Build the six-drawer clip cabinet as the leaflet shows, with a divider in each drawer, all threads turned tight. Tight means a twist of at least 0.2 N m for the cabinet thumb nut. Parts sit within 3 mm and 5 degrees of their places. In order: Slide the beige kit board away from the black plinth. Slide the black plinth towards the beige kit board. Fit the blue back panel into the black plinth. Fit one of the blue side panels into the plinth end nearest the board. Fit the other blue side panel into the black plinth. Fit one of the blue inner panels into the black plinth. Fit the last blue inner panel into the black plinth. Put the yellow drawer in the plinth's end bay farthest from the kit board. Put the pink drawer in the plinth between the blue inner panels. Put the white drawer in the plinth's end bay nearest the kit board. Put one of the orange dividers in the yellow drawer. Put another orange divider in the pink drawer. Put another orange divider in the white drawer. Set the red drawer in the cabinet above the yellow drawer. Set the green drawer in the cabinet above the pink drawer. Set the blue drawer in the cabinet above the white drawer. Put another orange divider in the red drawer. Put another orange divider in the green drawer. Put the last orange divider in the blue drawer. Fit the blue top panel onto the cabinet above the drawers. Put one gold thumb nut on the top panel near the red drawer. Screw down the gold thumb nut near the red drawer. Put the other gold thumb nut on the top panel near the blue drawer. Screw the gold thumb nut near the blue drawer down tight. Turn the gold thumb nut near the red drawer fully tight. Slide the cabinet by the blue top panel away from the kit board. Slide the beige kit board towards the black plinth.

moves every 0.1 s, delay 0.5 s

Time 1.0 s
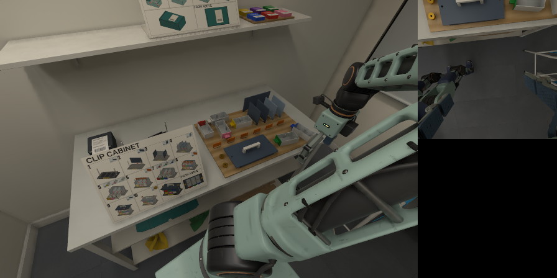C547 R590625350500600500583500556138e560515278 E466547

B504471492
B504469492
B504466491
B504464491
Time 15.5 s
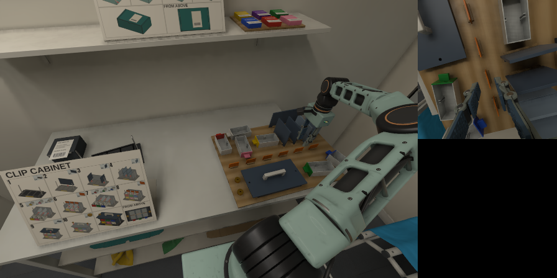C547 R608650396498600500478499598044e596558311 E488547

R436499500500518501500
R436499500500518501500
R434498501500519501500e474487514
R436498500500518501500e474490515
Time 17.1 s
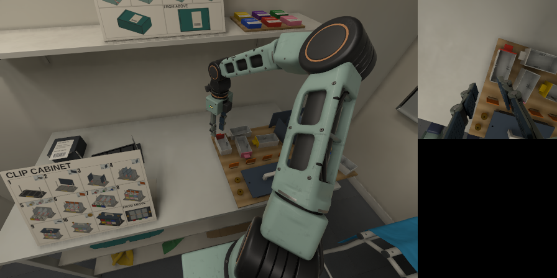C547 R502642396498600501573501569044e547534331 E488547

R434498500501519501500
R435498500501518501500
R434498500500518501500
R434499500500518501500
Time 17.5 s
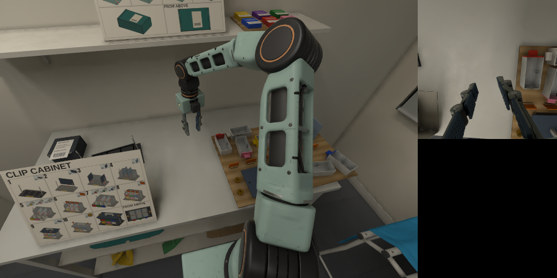C547 R470641396499600500590501543044e528537337 E488547

R436499500501518501500
R439498500501517501500
R444499500501515501500
R459505501501511501500
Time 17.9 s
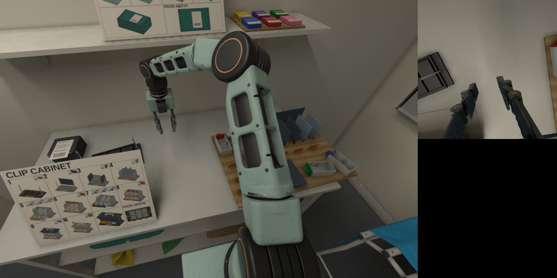C547 R444640396499600501598501520044e506545340 E488547

R475511501501507500500
R489509502
R497504501
R500500501501500501500
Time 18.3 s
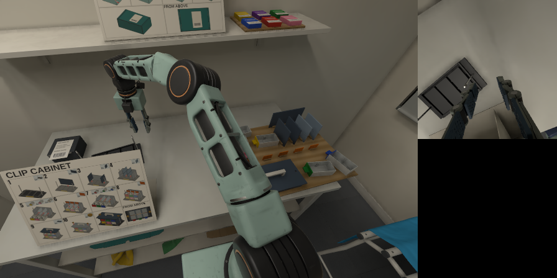C547 R415640395499600501600501491044e482560338 E488547

hold
hold
R501509499499499500500
R502517498499499499500
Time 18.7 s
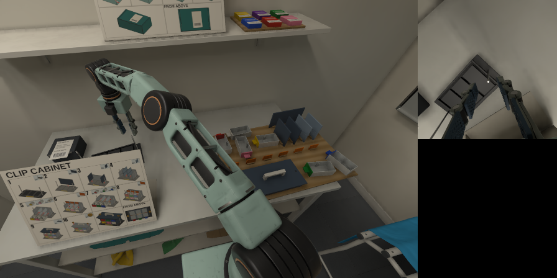C547 R408643395499600501599501485044e474569336 E488547

R502522499499499499500
R501519500
R501511500
hold
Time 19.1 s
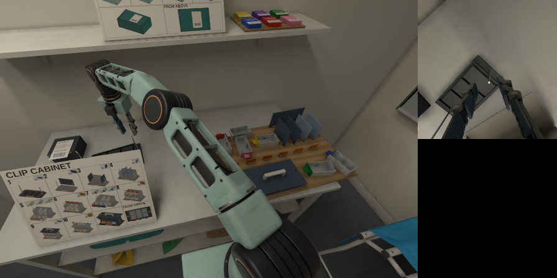C547 R408644395499600502599502485044e475568336 E488547

R500500500
R500500500500500500460
R500500500500500500460
R500500500500500500460
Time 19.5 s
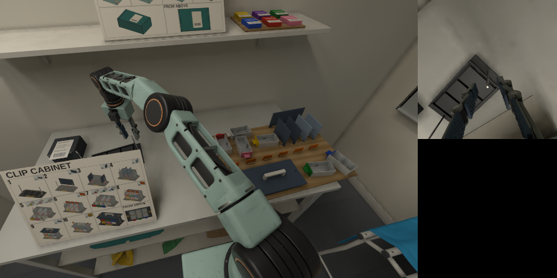C547 R409652395500600501599500486044e475571337 E488547

hold
hold
hold
R500500500500500500460
R500500500500500500467
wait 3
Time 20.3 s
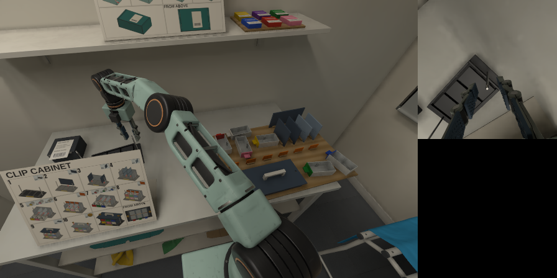C547 R409652395500600501599501486038e475571337 E488547

hold
hold
hold
R511500497499501500500e517487506
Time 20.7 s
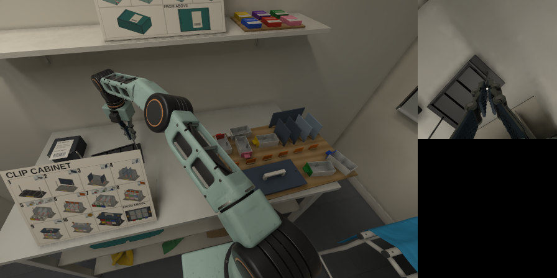C547 R409652395500600501599500486005e475571337 E488547

R523500493e528472510
R534500490499501498500e531469508
R540500490498502496500
R528499496
hold
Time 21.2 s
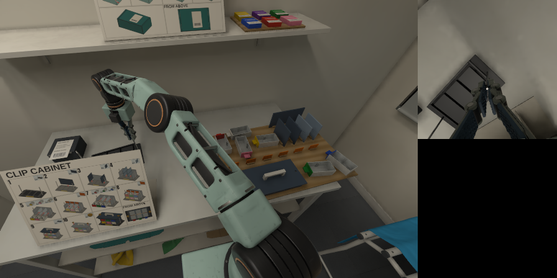C547 R410652395498600501599502486005e478569338 E488547

hold
hold
R517496500501500498500
R524497497
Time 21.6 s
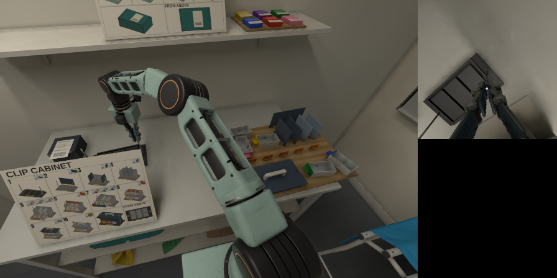C547 R418653390498600499599502485006e488559340 E488547

R533497494
R538496494
R536495497
R529494499501502499500
